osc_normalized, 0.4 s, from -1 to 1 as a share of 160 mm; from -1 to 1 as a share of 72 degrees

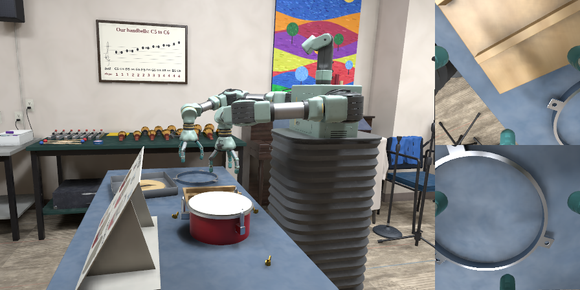R 555 -368 109, 1 0 -100, -48 -88 0, 120, tips 0 -68 147, 59 34 146, -58 34 146. L 406 -119 108, -4 5 -100, 100 1 -4, 120, tips 0 68 147, 58 -34 147, -59 -34 147. Base. Camera 700 1194 462, -19 -97 -18, -98 19 2

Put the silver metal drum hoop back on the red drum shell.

[0.006, -0.037, -0.021, 0.005, 0.001, 0.000, -0.68, 0.000, 0.000, 0.000, 0.000, 0.000, 0.000, 0.000, 0.000, 0.000, 0.008, -0.037, -0.009, 0.005, 0.001, 0.000, -0.69, 0.000, 0.000, 0.000, 0.000, 0.000, 0.000, 0.000, 0.000, 0.000, 0.109, -0.447, 0.016]
